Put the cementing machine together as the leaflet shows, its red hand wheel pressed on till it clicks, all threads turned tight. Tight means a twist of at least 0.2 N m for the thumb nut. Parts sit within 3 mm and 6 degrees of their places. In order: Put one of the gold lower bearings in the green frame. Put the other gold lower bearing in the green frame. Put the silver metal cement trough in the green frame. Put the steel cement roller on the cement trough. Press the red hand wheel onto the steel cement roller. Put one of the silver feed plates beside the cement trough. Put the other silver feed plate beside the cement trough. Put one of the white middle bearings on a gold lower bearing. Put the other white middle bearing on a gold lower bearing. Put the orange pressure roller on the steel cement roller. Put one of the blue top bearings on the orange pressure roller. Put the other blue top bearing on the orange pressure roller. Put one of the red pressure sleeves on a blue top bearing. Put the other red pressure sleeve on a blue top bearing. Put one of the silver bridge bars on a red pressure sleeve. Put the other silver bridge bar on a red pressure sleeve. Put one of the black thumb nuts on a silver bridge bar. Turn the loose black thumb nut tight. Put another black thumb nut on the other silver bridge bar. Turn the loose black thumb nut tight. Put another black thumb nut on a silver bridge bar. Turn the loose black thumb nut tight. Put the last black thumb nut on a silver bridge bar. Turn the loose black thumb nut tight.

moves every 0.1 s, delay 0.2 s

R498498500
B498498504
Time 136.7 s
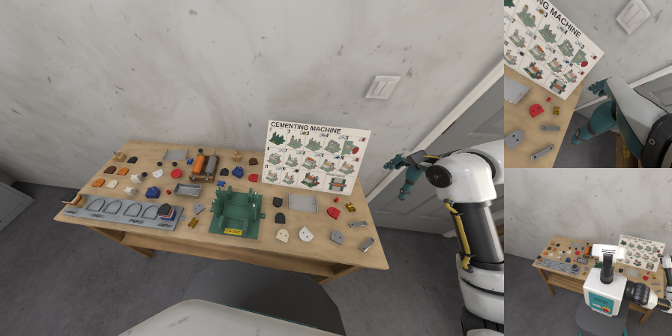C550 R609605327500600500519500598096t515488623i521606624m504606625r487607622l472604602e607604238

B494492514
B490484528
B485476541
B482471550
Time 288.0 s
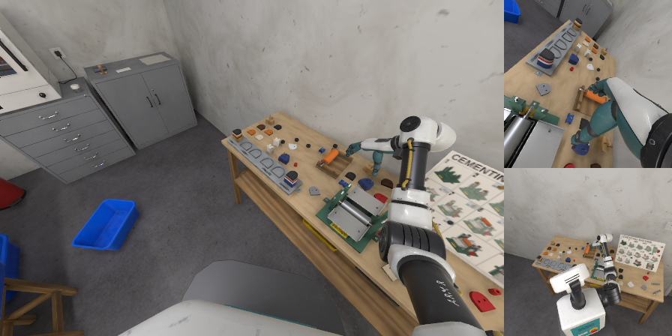C550 R606624361500600500443500582096t515488623i521606624m504606625r488607622l471605602e585601278

B527532486
B520524489
B512514493
B505506497
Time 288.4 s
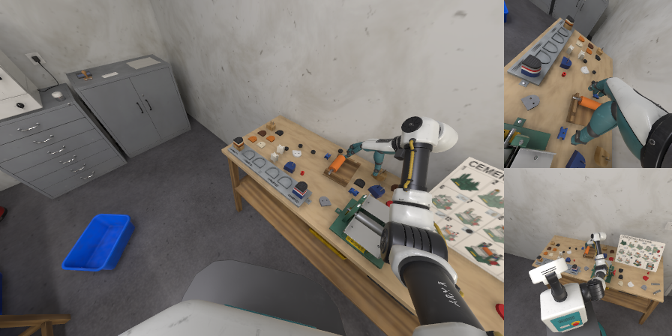C550 R607624360500600500443500582096t515488623i521606624m504606625r488607622l471605602e587601276

B505508497
B509517494
B516528489
B522538485
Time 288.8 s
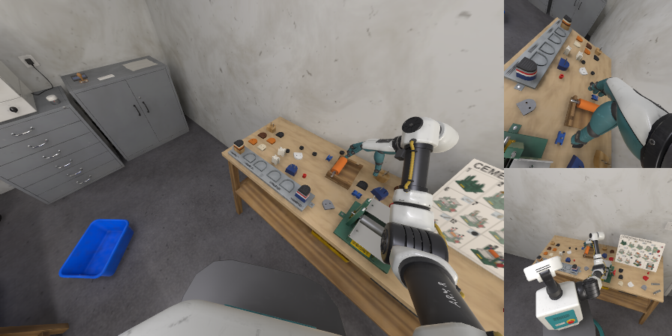C550 R606624360499600500444499583096t515488623i521606624m504606625r488607622l471605602e584601278

B527546482
B531552479
B533554478
B535557477
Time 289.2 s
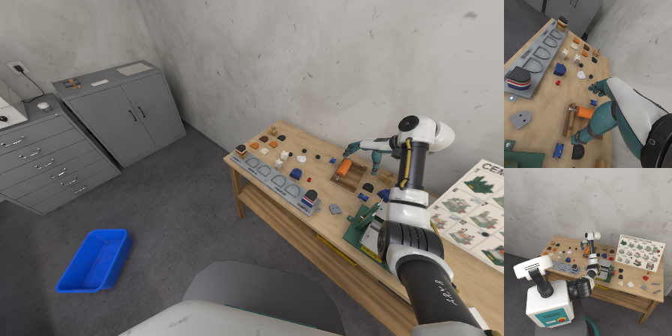C550 R605624361500600500443500582096t515488623i521606624m504606625r488607622l471605602e583601279

B533555478
B532553478
B529547481
B524540484
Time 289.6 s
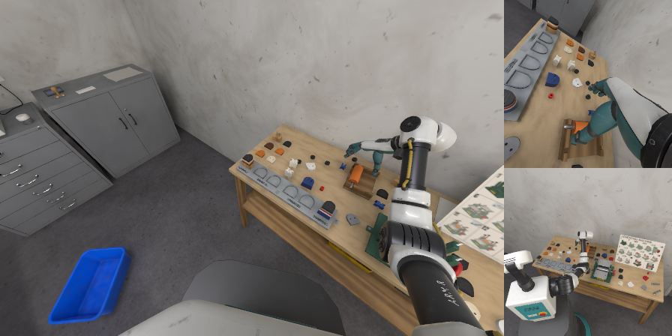C550 R606624361500600500443500582096t515488623i521606624m504606625r488607622l471605602e584601278

B518531487
B512521491
B505510496
B503507498
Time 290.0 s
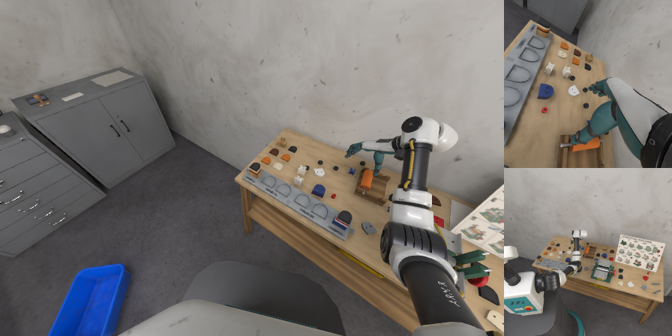C550 R607624360500600500443500582096t515488623i521606624m504606625r488607622l471605602e587601275

B505513495
B509525490
B514536486
B518547483
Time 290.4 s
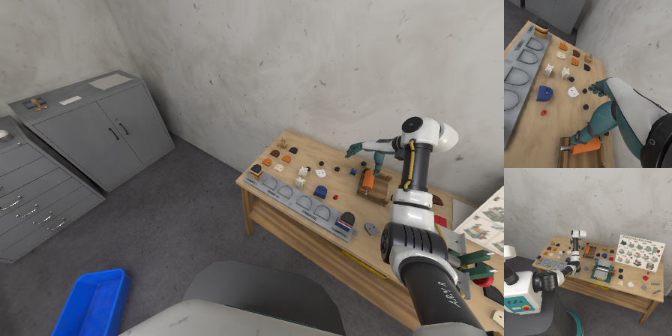C550 R606624361499600500444499583096t515488623i521606624m504606625r488607622l471605602e582601279

B521555480
B523560478
B525562476
B525561476
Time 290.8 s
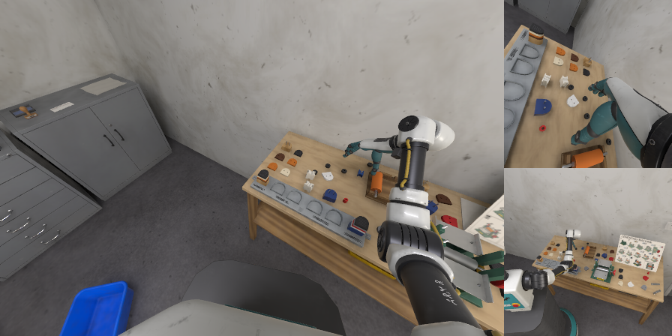C550 R605624361500600500443500582096t515488623i521606624m504606625r488607622l471605602e583601278

B523559477
B521555479
B518548482
B515539485
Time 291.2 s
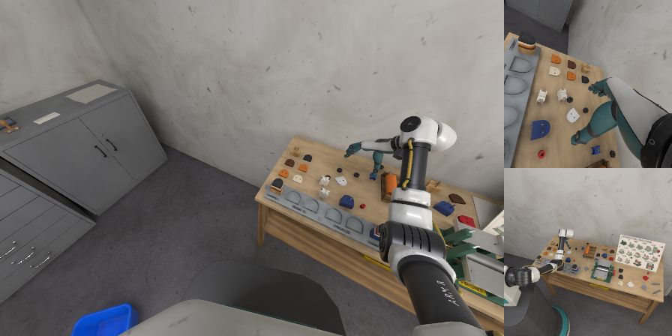C550 R606624361500600500443500582096t515488623i521606624m504606625r488607622l471605602e584601277

B511528489
B506517494
hold
hold
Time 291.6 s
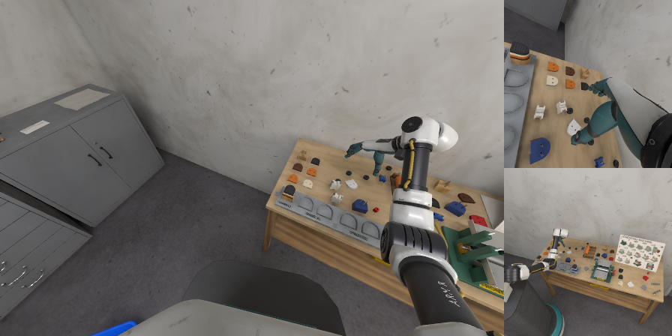C550 R607624360500600500443500583096t515488623i521606624m504606625r488607622l471605602e588601276

hold
hold
hold
hold
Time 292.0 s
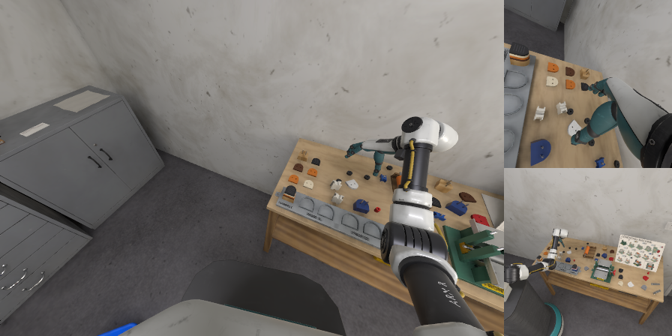C550 R606624360500600500444500583096t515488623i521606624m504606625r488607622l471605602e586601277

hold
hold
hold
R499498499
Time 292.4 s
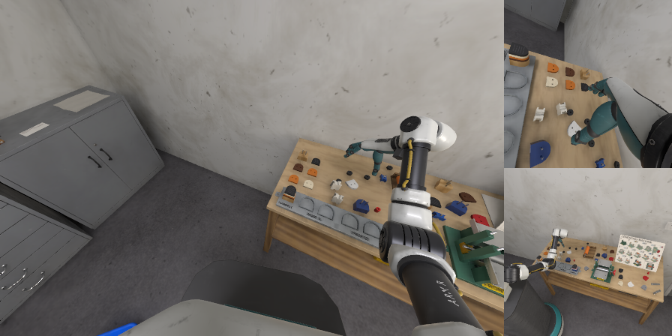C550 R606624361500600500443500582096t515488623i521606624m504606625r488607622l471605602e586601277

hold
R497499499500501500500t500509502i500496501m500494500r500495500l501496502
R496503496500506500500t500518501i500488501m500487500r500488500l501491505
R494508492500513500500t500517502i500487501m500487501r500488500
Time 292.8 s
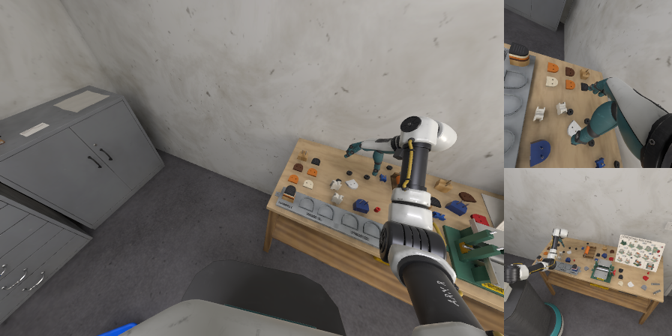C550 R606624361500600500444500583096t515488623i521606624m504606625r488606622l471605602e586601277

R493511489500518500500t500513500i500488500m500487500r500488500
R493512489500520500500t500512500i500489500m500488500r500488500l500491503
R493512489500520500500t500511500i500488500m500488500r500488500l500490503
R492512489500519500500t500511500i500488500m500488500r500488500l500491502
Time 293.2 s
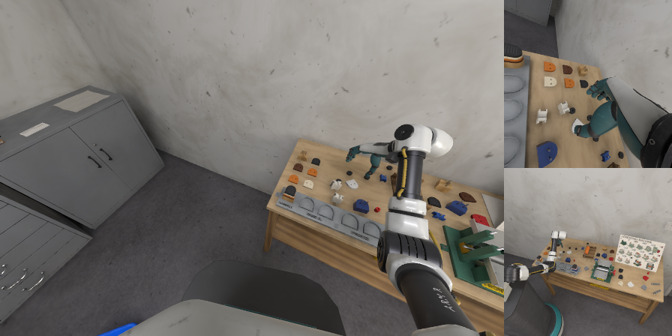C550 R604627358500600500459500591069t515507625i521590625m504590625r488592622l472596607e584609270

R492512489500519500500t500503500i500490500m500490500r500490500l500487501
R492512489500519500500t500502500i500495500m500495500r500495500l500490500
R493512489500519499500t500502500i500497500m500497500r500496500l500496500
R493512490500519499500t500508499i500496499l500498500
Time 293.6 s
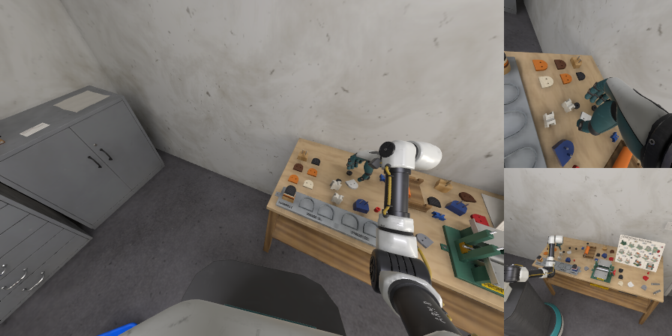C550 R602633354499600500484500599045t515517625i521576626m505576625r488577622l472581610e579617263

R493513490500519500500t500502500i500499500l500499500
R492513489500519500500t500509498i500494499m500497499
R492512489500519500500t500498500i500501500m499500500
R492512489500519499500i500501500
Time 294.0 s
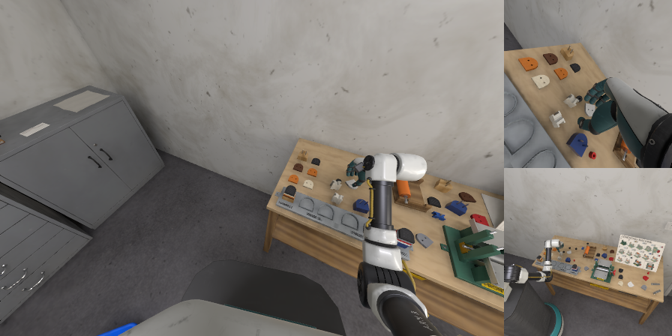C550 R600638350500600500510500600038t515521624i521574625m505575625r488575622l472577609e572623258

R493512489500520500500
R493513489500519500500
R493512490500518500500
R493511491499517499500
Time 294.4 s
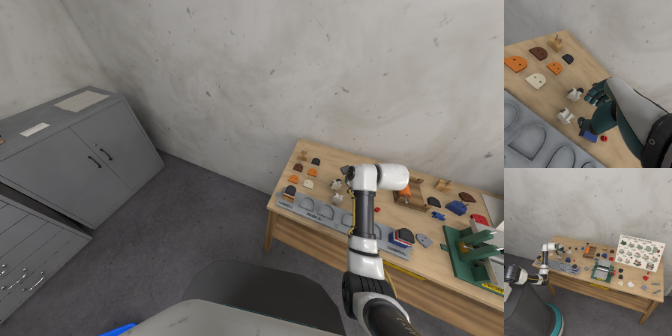C550 R597643346499600501535500594039t515520624i521574625m504574625r488575622l472577609e563627255

R495507494499512499500
R497502497
R499499499500501500500
R499499499
